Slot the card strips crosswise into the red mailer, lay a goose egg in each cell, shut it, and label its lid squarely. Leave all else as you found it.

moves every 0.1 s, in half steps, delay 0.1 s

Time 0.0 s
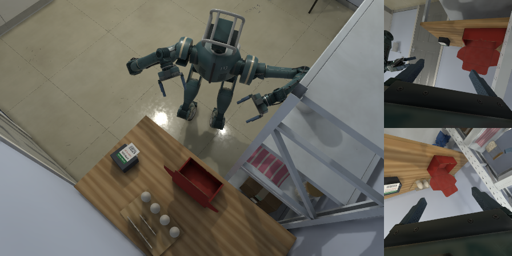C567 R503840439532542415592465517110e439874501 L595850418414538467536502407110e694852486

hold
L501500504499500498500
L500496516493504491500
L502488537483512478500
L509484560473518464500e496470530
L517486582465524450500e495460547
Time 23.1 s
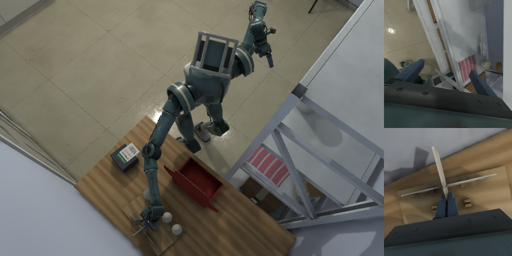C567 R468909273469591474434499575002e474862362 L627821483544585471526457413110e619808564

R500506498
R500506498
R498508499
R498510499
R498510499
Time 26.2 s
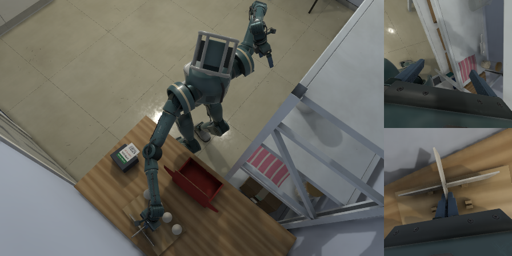C567 R467911273469591474434499575003e475863362 L627821484544585471525457413110e619808564

hold
R500506500
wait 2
R500508500
R500512500
R500514500
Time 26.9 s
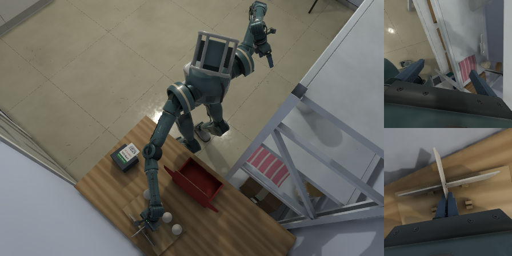C567 R467911273469591474434499575003e475863362 L627821484544585471525457413110e619808564

R500518498
R498520499
R498518499
R498516499
R498516499
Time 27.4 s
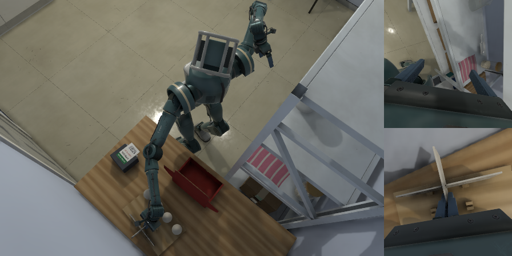C567 R467913273469591473434499575003e476863362 L627821484544585471526457413110e619808564

R498514499
hold
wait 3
R500506500502500500490
R500500500502500500521
hold
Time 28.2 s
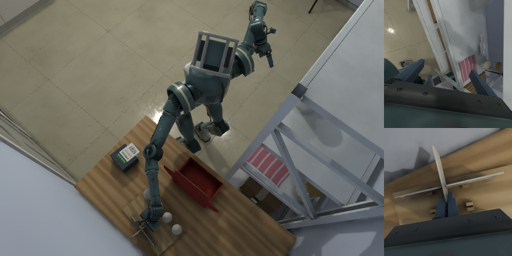C567 R467913272469591474434499575003e476863361 L627821484544585471526457413110e619808564

R500498500
hold
hold
R500498500
R500492500
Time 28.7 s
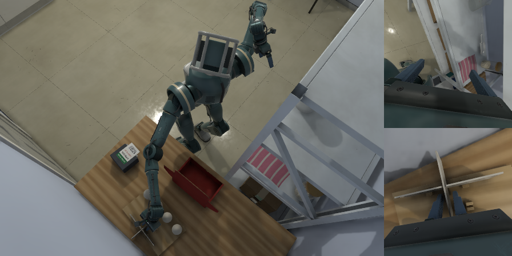C567 R467913273469592474434499575024e476863361 L627821483544585471525457413110e619808564

R500474500
R500456498
R492444492
R482444486
R472458486
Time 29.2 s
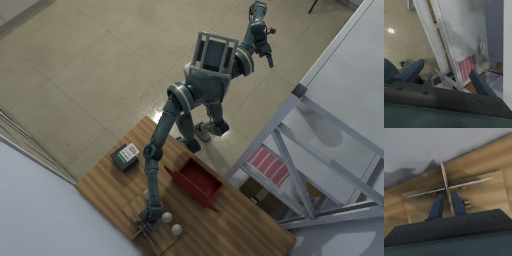C567 R466903271469592474434499575024e476860361 L627821483544585471526457413110e619808564

R467476489
R469492497
R476500502
R484510504
R494516501
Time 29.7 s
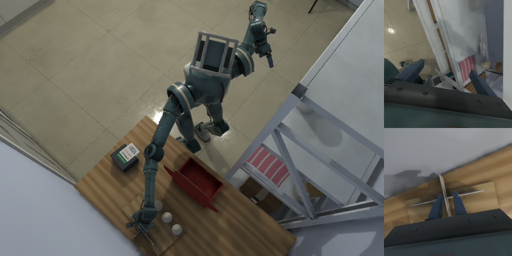C567 R459899270469592475434499575024e478856359 L627821483544585471525457413110e619808564

R500518500
R502518501
R502516501
R500514500
R500512500
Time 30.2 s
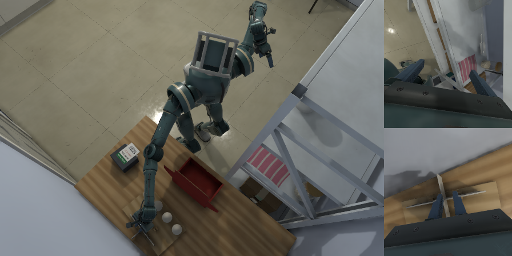C567 R458903270469592474434499575024e477858359 L627821483544585471525457413110e619808564

R502512501
hold
hold
hold
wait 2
R500488498500496500500
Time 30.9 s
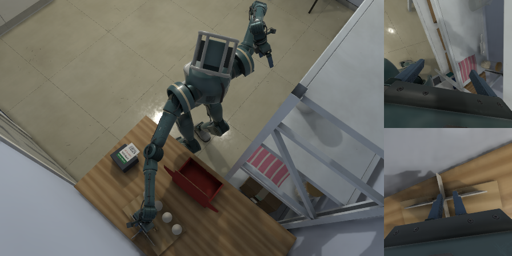C567 R459905271469591474434499575024e477858360 L627821484544585471526457413110e619808564

R498474500498492500500
R496474501498482500500
R497488503498472500500
R498498500496466499500
R497502503496464499500
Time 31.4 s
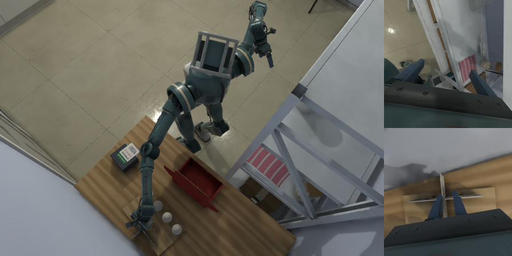C567 R458901271473591469423499564024e472858362 L627821483544585471525457413110e619808564

R497500503496462501500
R499500504496462501500e460490522
R499500504496464499500
R497500505498464499500
R497500503498462500500
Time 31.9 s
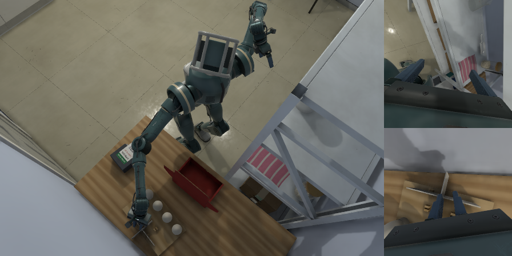C567 R458901272486590459406501535024e461857369 L627821483544585471526457413110e619808564

R497500503496462501500
R497500505496462499500
R497500505496464499500
R497502505496464501500
R497502505496462501500
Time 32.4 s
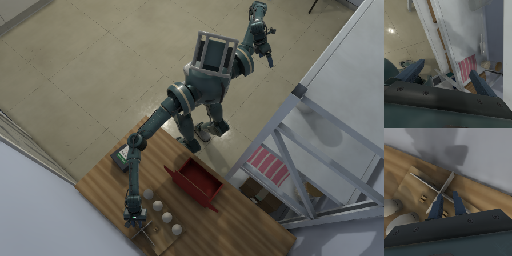C567 R457901273501589454400502502024e455855373 L627821483544585471525457413110e619808564

R497502507498462500500
R497500507498464500500
R499502506496464501500
R499502506496462501500
R497502507496462501500
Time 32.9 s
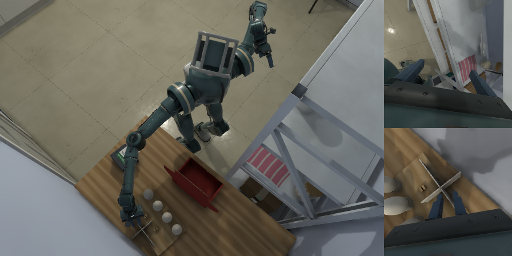C567 R457902274517588455405501468024e454855374 L627821483544585471525457413110e619808564

R497500507496462501500
R497502507498464500500
R497502507498466500500
R497502507498472500500
R497502505498480500500
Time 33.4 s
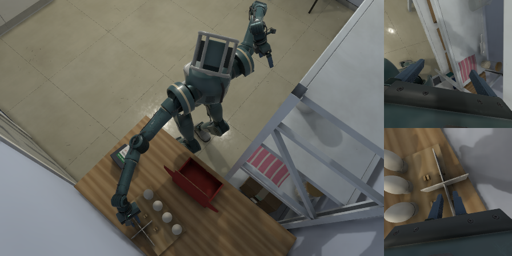C567 R456902276531587461421501439024e458856371 L627821483544585471525457413110e619808564

R500502502498490500500
hold
hold
hold
hold
R506518492
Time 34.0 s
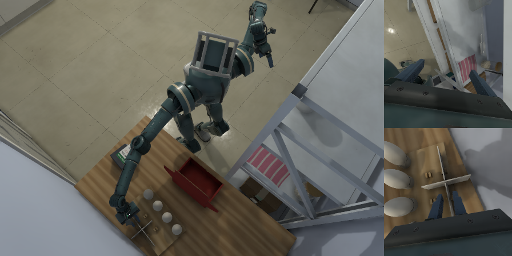C567 R456902277533586462425500434024e460856369 L627821483544585471525457413110e619808564

R515538484500498500500
R522546480
R519540483
R510524491
hold
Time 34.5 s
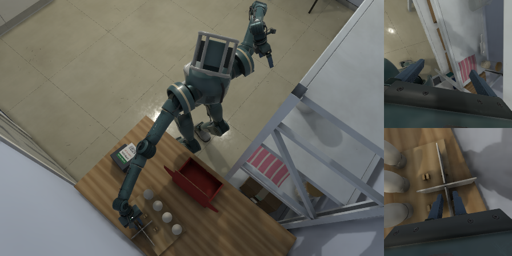C567 R459910274534586463426500433024e468857364 L627821483544585471525457413110e619808564

R500502500500500502500
R500500500500500502492
hold
R498500500500500500492
R500500500500500498493
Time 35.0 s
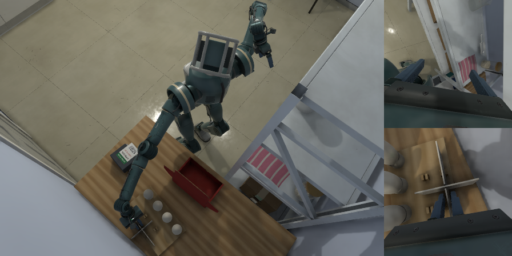C567 R460911273533587463426500433016e469857363 L627821483544585471525457413110e619808564

R500500500500500500495
R500500500500500500497
R500500500500500500497
hold
hold
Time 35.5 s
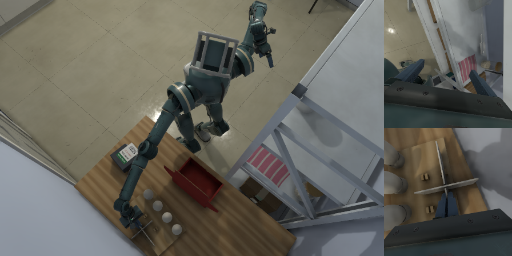C567 R460911273534586463426500433003e469857363 L627821483544585471525457413110e619808564

R500476502
R503450503
R509430512503500495500
R522422522504500489500
R533414533507500486500
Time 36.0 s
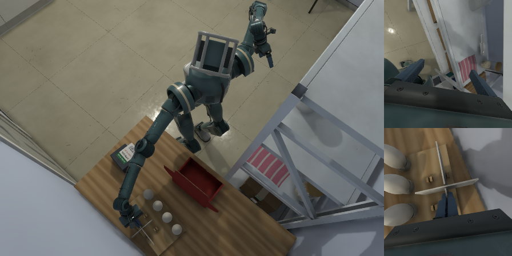C567 R461903274534586463425501433002e464856366 L627821483544585471525457413110e619808564

R541406542508500484500e449470535
R546400547508500482500
R549400550508498482500
R549402550508498482500
R548404548507498484500
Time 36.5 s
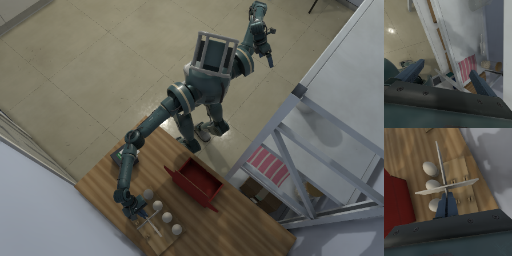C567 R471879284545583468426515434002e452849375 L627821483544585471526457413110e619808564

R551406550505496485500
R555406551501496485500
R556408553499496488500
R558412554500494490500
R560416556498492490500
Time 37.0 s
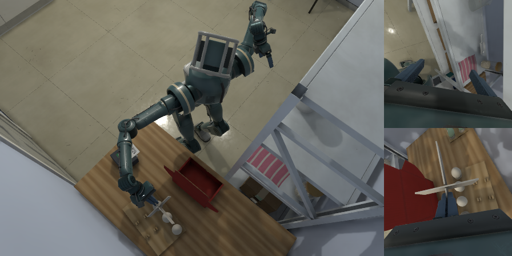C567 R485854297556578472430526433002e444834384 L627821483544585471526457413110e619808564

R563418557496492491500
R563424559494490493500
R568428560491488496500
R572436561489488498500
R575444566486488501500
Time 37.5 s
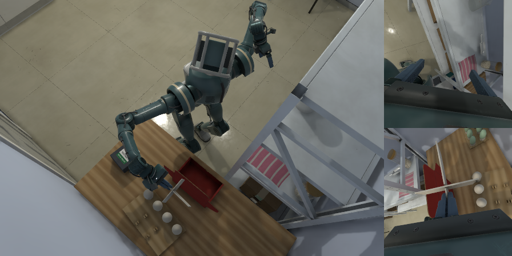C567 R501834312562573473437526427002e442829389 L627821483544585471526457413110e619808564

R580458568482486504500
R584472569481484507500
R586498568480482511500
R583520565479484515500
R575548556479486517500
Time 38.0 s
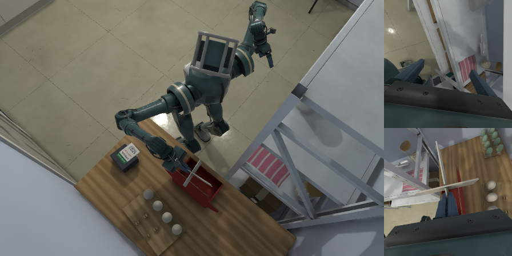C567 R523825330562572469446511417002e442824390 L627821483544585471526457413110e619808564

R564572546484490518500
R549592532490496517500
R534606521495500515500e503494497
R522612513501504512500
R510614506505508511500
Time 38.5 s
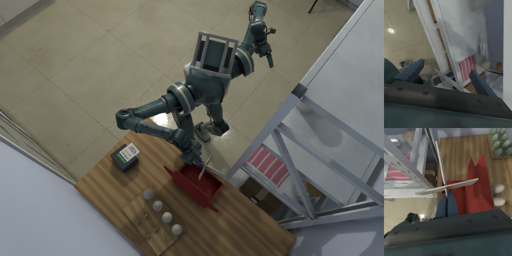C567 R538844340552577464452492413002e443821390 L627821483544585471526457413110e619808564

R502616500508512508500
R495616495512516507500
R489612490515518505500
R485606489515518503500
R487586489513514501500
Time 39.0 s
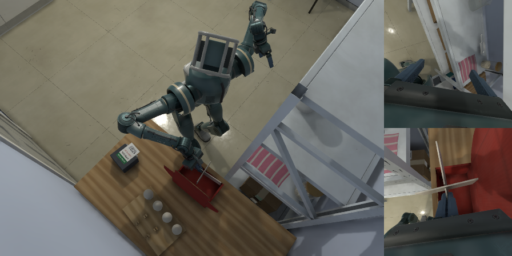C567 R538874340542584465443495418002e445825386 L627821483544585471525457413110e619808564

R490560492511510502500
R493532496506506501500
hold
hold
hold
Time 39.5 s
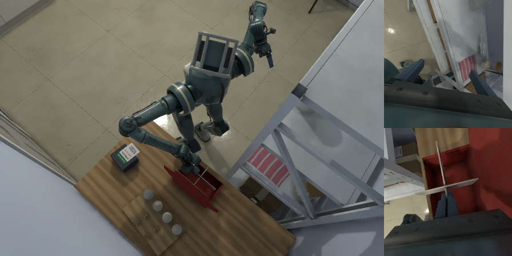C567 R536888339539586468436500423002e446829384 L627821483544585471525457413110e619808564

hold
R491510490
R485524481
R488544484
R496558493
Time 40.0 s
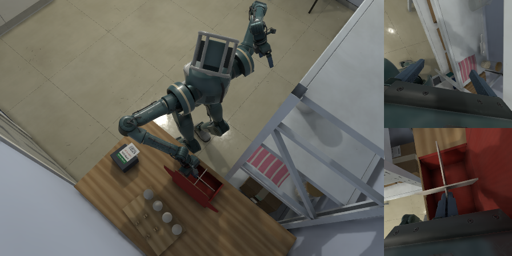C567 R534891336539586468436500423002e446828384 L627821483544585471525457413110e619808564

R500564498
R500562500
R500554500
R500544500
R500532500
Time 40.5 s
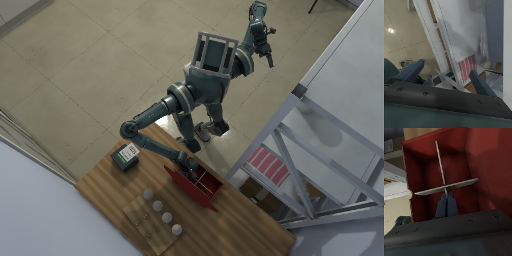C567 R534907336539586468436500423002e446836381 L627821483544585471525457413110e619808564

R500524500
R500514500
hold
hold
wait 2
R500500500500500500522
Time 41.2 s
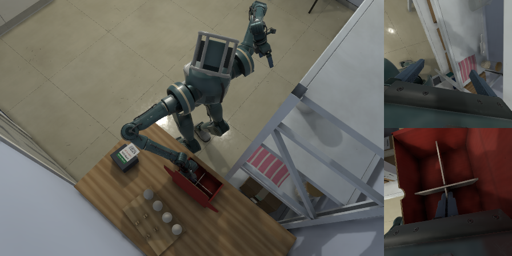C567 R534911336539586468436500423002e447840381 L627821483544585471525457413110e619808564

hold
hold
hold
hold
hold
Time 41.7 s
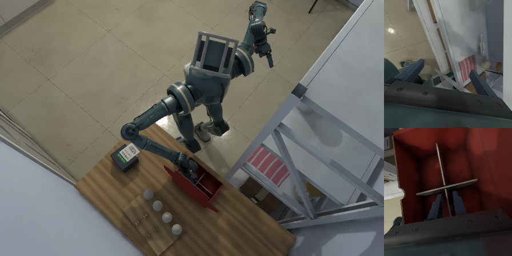C567 R534911336539586468437500423024e447840381 L627821483544585471525457413110e619808564

R497486503
R490462509
R484438512
R485426514
R490414511502502500540
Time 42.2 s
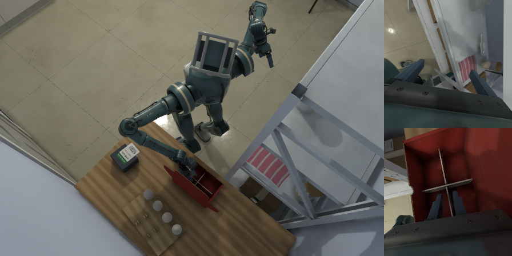C567 R531902338539586468436500423024e446830383 L627821483544585471525457413110e619808564

R499400506504506499540
R513394501511512495540e500466518
R528398496519520492534e507492494
R538402487524526488500e516504474
R539404481526530488500e528484471
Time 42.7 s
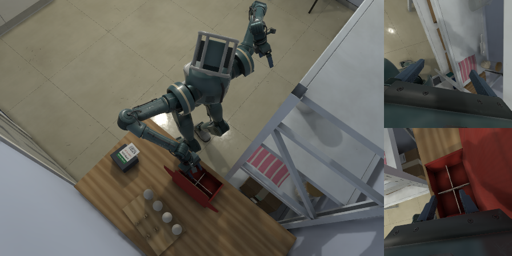C567 R535876338539588472428510431059e446818388 L627821484544585471526457413110e619808564

R536402477526528490500
R537398475524528490500
R539398472526526490500
R538398468526526490500
R535398467526526490500
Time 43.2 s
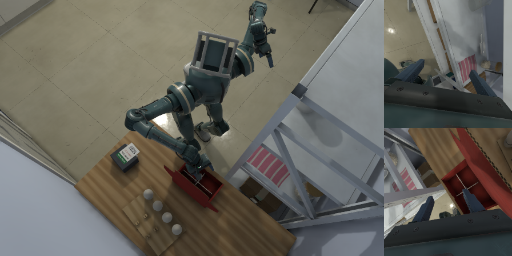C567 R544850331541589482415531457070e457806383 L627821483544585471525457413110e619808564

R535400467526528490500
R533402467526528490500
R534404469524526488500e561476479
R529416475520522489500e549494474
R522438480517518492500e539502474
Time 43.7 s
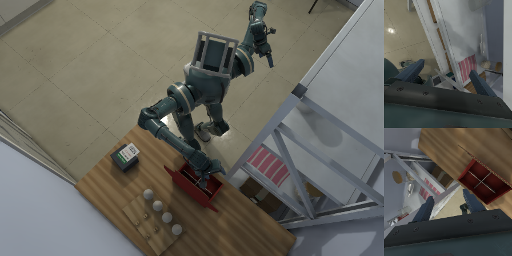C567 R553824323546588492412545487070e474794379 L627821483544585471525457413110e619808564

R513462487511512495500e527502483
R505484495
R501496498
hold
hold
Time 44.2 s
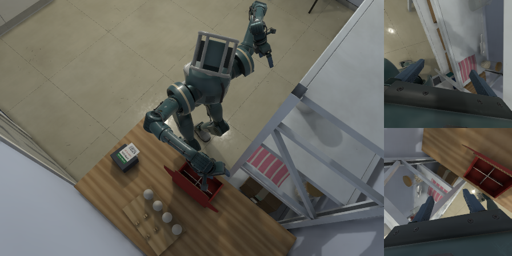C567 R556817321548587495412548497070e480794375 L627821483544585471525457413110e619808564

hold
R498500500
hold
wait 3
R500492500e498494500 L500492500e500492500
R500480500e498480500 L500480500e500480500
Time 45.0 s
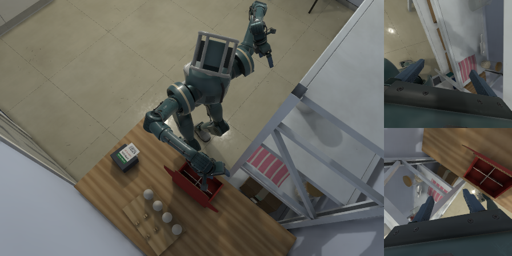C567 R555817321548587495413548497070e480794376 L627821483544585471525457413110e619808564

R500466500e498466500 L500466500e500466500
R500454500e500456500 L500456500e498456500
R500444500e504452501 L500446500e498450499
R500446500500502500500e504452501 L500446500e498450499
R502454500e500456502 L500452500e500454498
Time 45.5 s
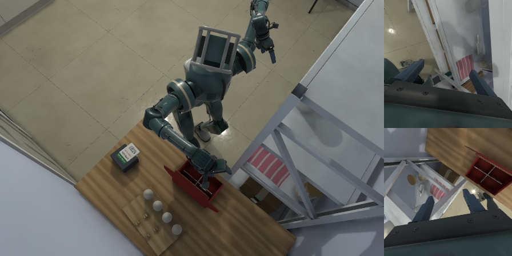C567 R555806321548587494413548497070e480785376 L627809483544585471526457413110e619799564

R500460500e500458500 L500458500e500458500
R500460500e500458500 L500460500e500460500
R500460500e500458500 L500460500e500460500
R500460500e500460500 L500462500e500460500
R500460500e500460500 L500460500e500460500
